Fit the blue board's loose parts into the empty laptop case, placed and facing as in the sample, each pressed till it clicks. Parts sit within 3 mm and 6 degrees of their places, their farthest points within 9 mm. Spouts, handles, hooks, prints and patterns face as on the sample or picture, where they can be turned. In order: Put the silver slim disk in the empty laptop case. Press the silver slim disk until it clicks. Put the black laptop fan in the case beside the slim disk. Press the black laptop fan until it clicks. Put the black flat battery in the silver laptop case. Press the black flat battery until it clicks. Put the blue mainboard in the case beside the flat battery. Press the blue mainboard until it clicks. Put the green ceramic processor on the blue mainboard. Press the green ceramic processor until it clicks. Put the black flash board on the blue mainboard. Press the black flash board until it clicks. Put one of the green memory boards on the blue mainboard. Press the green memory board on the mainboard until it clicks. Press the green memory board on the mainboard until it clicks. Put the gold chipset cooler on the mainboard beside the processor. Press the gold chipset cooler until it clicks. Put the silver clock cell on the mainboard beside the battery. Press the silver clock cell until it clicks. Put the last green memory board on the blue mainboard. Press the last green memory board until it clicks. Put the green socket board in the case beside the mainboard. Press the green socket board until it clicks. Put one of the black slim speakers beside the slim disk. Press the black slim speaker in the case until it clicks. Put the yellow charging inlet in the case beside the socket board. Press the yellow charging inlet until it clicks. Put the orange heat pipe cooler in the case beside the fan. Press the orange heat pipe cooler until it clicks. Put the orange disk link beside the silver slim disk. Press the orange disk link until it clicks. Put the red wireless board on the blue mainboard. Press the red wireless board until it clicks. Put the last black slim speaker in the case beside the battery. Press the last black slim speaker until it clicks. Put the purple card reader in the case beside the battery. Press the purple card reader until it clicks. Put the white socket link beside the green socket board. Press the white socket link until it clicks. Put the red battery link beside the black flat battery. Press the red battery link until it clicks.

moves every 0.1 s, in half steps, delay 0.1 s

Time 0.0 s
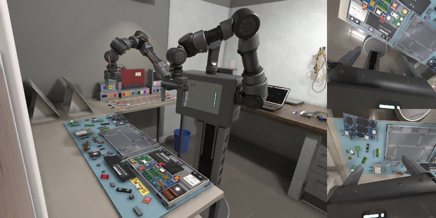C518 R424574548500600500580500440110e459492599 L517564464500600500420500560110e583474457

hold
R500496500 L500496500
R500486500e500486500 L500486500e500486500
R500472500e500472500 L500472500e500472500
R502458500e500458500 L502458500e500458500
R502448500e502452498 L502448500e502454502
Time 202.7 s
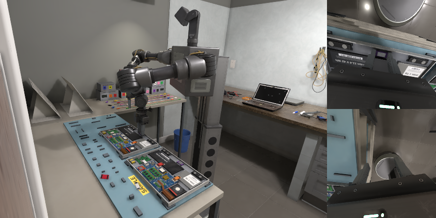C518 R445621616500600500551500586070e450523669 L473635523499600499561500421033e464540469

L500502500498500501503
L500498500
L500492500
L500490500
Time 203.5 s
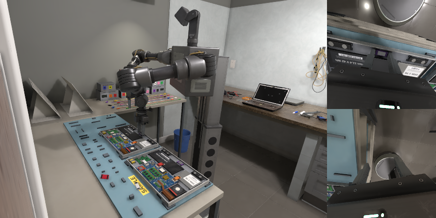C518 R445621616500600500551500586070e450523669 L473635523499600498561499421036e463540470

hold
hold
hold
hold
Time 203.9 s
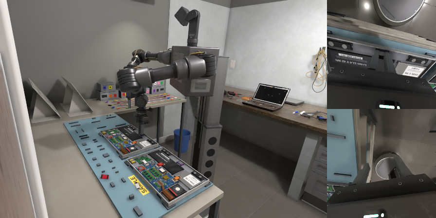C518 R445621616500600500551500586070e450523669 L473635523499600498561499421016e463540470

L500502500502500499500
L502506499
L502512499502500499500
L502516499
L500522500
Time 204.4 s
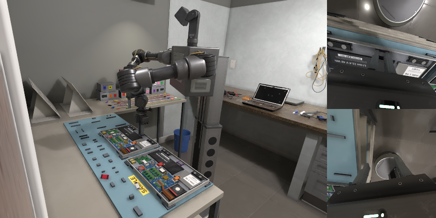C518 R445621616500600500551500586070e450523669 L473635523499600499561500421016e464541469

L500530500
hold
L500528500
hold
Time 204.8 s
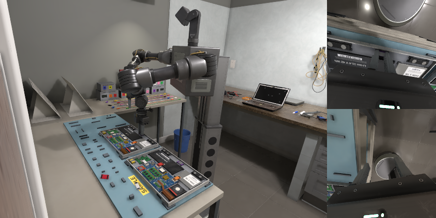C518 R445621616500600500551500586070e450523669 L473636523499600499561500420016e464541469

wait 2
L500518500
L500508500
L500500500
L502490499500500500508
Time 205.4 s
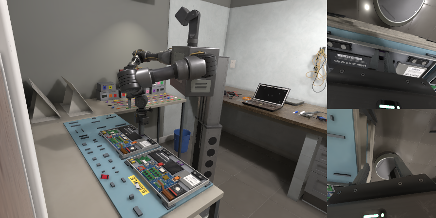C518 R445621616500600500551500586070e450523669 L473635523500600499561500421016e464541469

L502474495500498500500e494472494
L502462483500494500500e492450486
L503470455500484500500e499450464
L505484425500474500500e512468430
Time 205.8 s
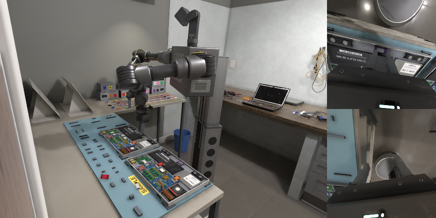C518 R445621616500600500551500586070e451523669 L473630520500600499563500422024e463536468

L510496392500464500500e528482392
L511498369502458499500e547486368
L512500359502454499500e567498355
L512500359500452500500e579500357
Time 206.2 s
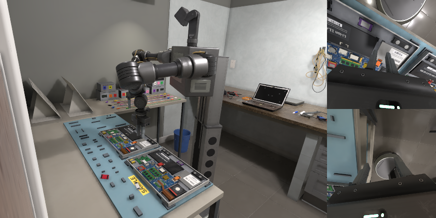C518 R445621616500600500551500586070e451523669 L474629499500600500580500441024e468531449

L512500359500452500500
L513500361500454500500
L512500359500452500500
L511500357500452500500
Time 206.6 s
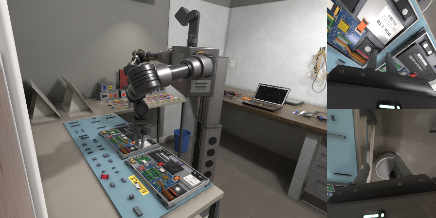C518 R445621616500600500551500586070e451523669 L477629471500600500595500470024e486530421

L511500357500452500500e612482417
L511500357497452499500e607480428
L511500360498452501500e603482442
L512500359500454500500
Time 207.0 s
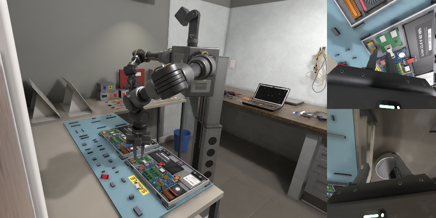C518 R445621616500600500551500586070e450523669 L479629442500600500600500503024e508527403

L511500365500454500500
L510502376500458500500
L508506402500468500500
L506510431498478501500
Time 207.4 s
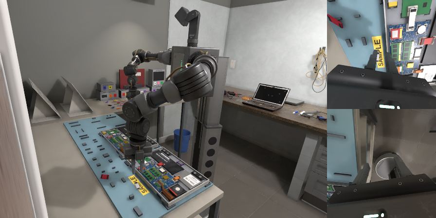C518 R445621616500600500551500586070e451523669 L481629416500600501594500533024e526525396

L503514464497488499500
L500514487
L499510498500498500500
hold
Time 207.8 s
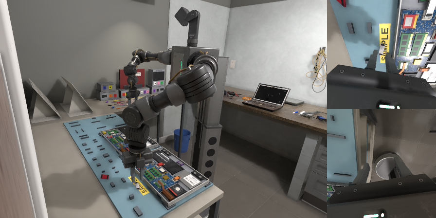C518 R445621616500600500551500586070e451523669 L482632409500600500592500540024e529526395

hold
hold
hold
L501504502
L501512502
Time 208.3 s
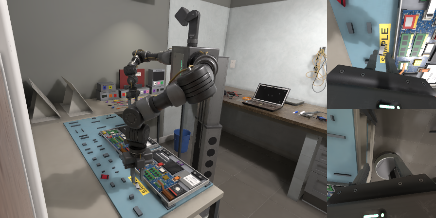C518 R445621616500600500551500586070e450523669 L482632409500600500591500541024e529527395

L500526500
L500534500
L500532500e487508505
L500520500
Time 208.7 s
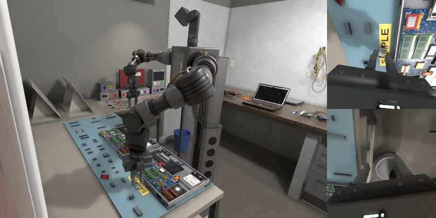C518 R445621616500600500551500586070e450523669 L482636409500600500591500541024e528529395

L500508500
hold
L501500502
L500500500500500500484
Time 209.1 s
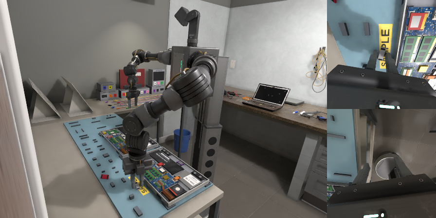C518 R445621616500600500551500586070e450523669 L482639409500600500591500541024e527529396

L500500500
hold
hold
hold
